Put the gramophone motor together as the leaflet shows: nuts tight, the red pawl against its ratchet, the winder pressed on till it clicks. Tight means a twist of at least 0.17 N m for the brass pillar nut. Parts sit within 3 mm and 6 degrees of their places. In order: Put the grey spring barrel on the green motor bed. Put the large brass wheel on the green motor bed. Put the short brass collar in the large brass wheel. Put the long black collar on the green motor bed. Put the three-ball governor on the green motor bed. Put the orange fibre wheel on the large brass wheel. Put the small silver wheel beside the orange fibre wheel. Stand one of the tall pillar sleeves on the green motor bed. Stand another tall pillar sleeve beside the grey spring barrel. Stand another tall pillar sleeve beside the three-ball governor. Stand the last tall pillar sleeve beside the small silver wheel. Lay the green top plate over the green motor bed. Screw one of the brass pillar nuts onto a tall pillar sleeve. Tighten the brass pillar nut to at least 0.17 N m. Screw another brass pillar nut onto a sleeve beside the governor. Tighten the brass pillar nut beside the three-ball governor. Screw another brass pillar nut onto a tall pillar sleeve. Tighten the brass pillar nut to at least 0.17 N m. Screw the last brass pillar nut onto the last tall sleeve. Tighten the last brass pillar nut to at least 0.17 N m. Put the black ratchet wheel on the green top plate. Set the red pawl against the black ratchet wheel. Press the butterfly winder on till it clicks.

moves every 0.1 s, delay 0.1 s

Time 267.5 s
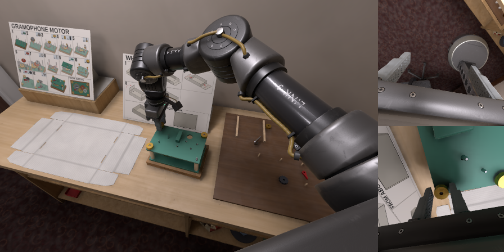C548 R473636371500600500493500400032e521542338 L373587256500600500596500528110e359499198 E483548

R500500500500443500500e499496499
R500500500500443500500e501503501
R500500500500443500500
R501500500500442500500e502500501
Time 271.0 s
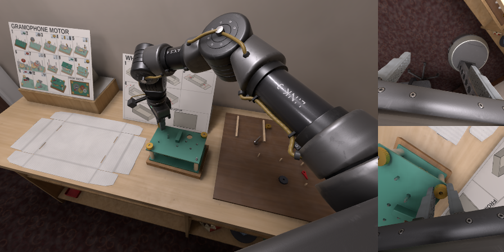C548 R473636371500600500471500596023e522544339 L373587256500600500596500528110e359499198 E483548

R499500500500559500500
R499500501500559500500e501509502
R499500501500558500500e500503502
R499500501500559500500e500500501
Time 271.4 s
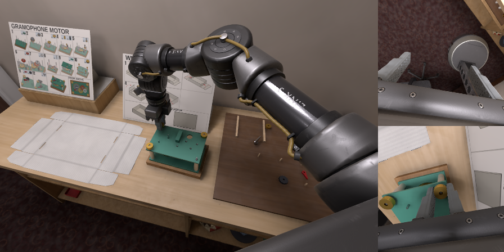C548 R473636371500600500550500587023e522548339 L373586256500600500596500528110e359499198 E483548

R499500501500560500500e500500501
R499500501500559500500e500501501
R500500501500559500500e501500501
R500500501500559500500e501500501
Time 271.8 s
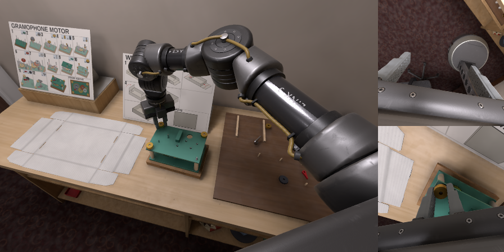C548 R473636371500600499598500522023e522548340 L373587256500600500596500528110e359499198 E483548

R500500501500559500500e500501501
R500500501500559500500e499501499 Le500500500
R500500501500559499500e497500499
R500500501500558499500e498500500
